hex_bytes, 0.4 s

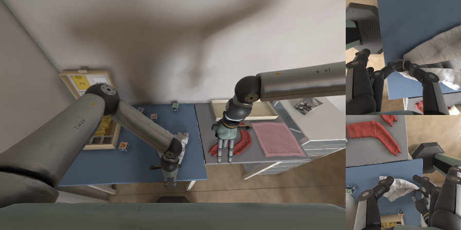R 215 556 278, 0 100 -1, 0 -1 -100, 42, tips 0 -31 145, 23 99 132, 0 29 146, -23 101 131. L -15 754 199, -1 99 13, -1 -13 99, 0, tips 0 10 144, 23 -78 145, 0 -7 144, -23 -78 145. Base. Head 0 52. Camera 1617, 0 79 61, 100 0 0

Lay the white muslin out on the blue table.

800800800800800800AAB80080080080080080080080080080080080080F80A7728AD80181EFFF80084181E8007787B68007A282F8007727B3800800800800800
